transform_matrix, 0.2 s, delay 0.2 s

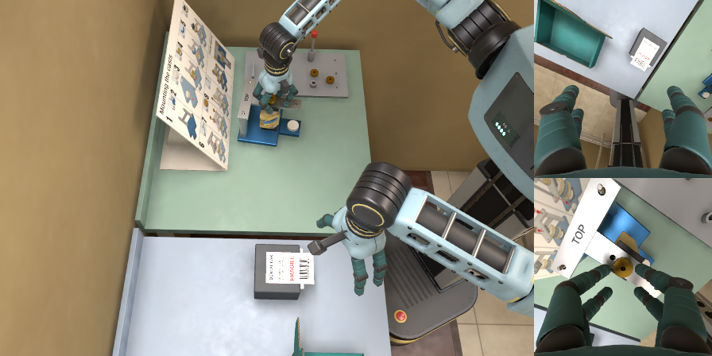R 404 -475 145, 0 0 -100, -100 -5 0, 31, tips 18 -24 131, 19 24 131, -19 24 131, -19 -23 131. L 519 32 386, 0 0 -100, 0 -100 0, 112, tips 19 66 131, 19 -66 131, -19 -66 131, -19 66 131. Camera 774 197 1139, -22 -42 -88, -90 43 2
right matrix: 0.046 -0.999 0.001 0.404 -0.999 -0.046 -0.001 -0.475 0.001 -0.001 -1.000 0.145; gripper: 0.031; thumb: 0.018 -0.024 0.131; index: 0.019 0.024 0.131; middle: -0.019 0.024 0.131; ring: -0.019 -0.023 0.131
left matrix: 1.000 0.000 -0.002 0.519 0.000 -1.000 0.002 0.032 -0.002 -0.002 -1.000 0.386; gripper: 0.112; thumb: 0.019 0.066 0.131; index: 0.019 -0.066 0.131; middle: -0.019 -0.066 0.131; ring: -0.019 0.066 0.131

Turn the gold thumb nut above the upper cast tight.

right matrix: 0.873 -0.487 -0.001 0.388 -0.487 -0.873 0.002 -0.484 -0.001 -0.001 -1.000 0.145; index: 0.019 0.023 0.131; middle: -0.019 0.023 0.130
left matrix: 1.000 0.001 -0.002 0.519 0.001 -1.000 0.001 0.032 -0.002 -0.001 -1.000 0.386
